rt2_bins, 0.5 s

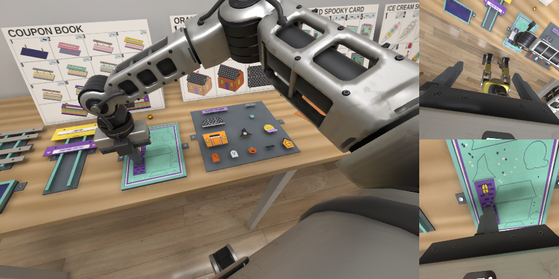R 445 23 18, 0 0 -100, -18 -98 0, 0. L 362 178 454, 0 0 -100, 0 -100 0, 110. Base. Head -27 48. Camera 109 -36 406, 59 -30 -75, -46 -89 0

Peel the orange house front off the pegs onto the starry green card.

0 126 112 145 128 128 169 162 128 128 128 128 128 128 0 128 128 128 128 128
